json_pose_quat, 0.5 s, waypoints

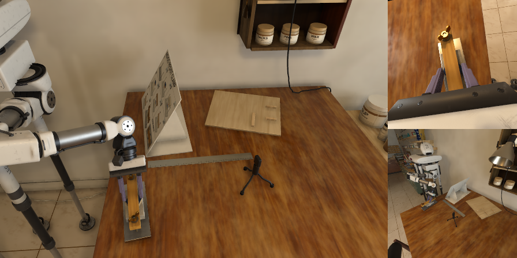R 579 -280 877, 10 -56 -82, -99 -17 -1, 43. Base. Camera 742 -835 1616, 4 76 -65, 100 -5 0
{"arm": {"position": [0.579, -0.280, 0.877], "rotation": [0.192, 0.728, -0.616, 0.231], "gripper": 0.043}, "base": [0.000, 0.000, 0.000]}

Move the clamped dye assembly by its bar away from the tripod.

{"arm": {"position": [0.576, -0.279, 0.944], "rotation": [0.155, 0.730, -0.622, 0.236]}}
